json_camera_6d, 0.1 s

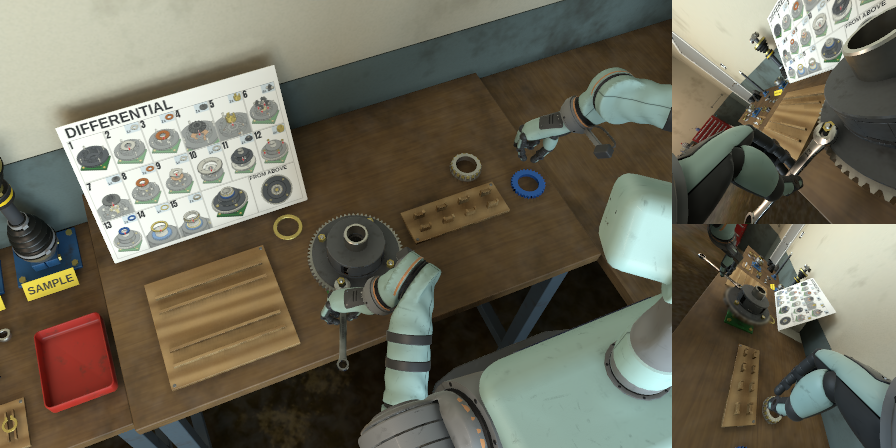R 360 -125 1216, 1 52 85, -97 -19 13, 0, tips 12 30 105, 13 48 106, 5 37 63. L 11 166 1176, -8 53 84, 100 6 6, 10, tips 14 -26 105, 18 -49 106, 4 -49 105. Base. Camera 1180, -1 -52 -85
{"right": {"position": [0.360, -0.125, 1.216], "rotation": [-0.235, 0.831, -0.505, -0.972, -0.195, 0.131], "gripper": 0.000, "thumb": [0.012, 0.030, 0.105], "index": [0.013, 0.048, 0.106], "middle": [0.005, 0.037, 0.063]}, "left": {"position": [0.011, 0.166, 1.176], "rotation": [0.016, -0.845, 0.534, 0.997, 0.055, 0.058], "gripper": 0.010, "thumb": [0.014, -0.026, 0.105], "index": [0.018, -0.049, 0.106], "middle": [0.004, -0.049, 0.105]}, "base": [0.000, 0.000, 0.000]}

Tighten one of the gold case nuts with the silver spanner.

{"right": {"position": [0.360, -0.125, 1.216], "rotation": [-0.234, 0.831, -0.505, -0.972, -0.195, 0.131], "gripper": 0.000, "thumb": [0.013, 0.031, 0.104], "index": [0.013, 0.048, 0.105], "middle": [0.005, 0.037, 0.063]}, "left": {"position": [0.012, 0.170, 1.174], "rotation": [0.016, -0.845, 0.534, 0.997, 0.055, 0.058], "gripper": 0.000, "thumb": [0.016, -0.034, 0.102], "index": [0.018, -0.043, 0.104], "middle": [0.004, -0.047, 0.104]}, "base": [0.000, 0.000, 0.000]}
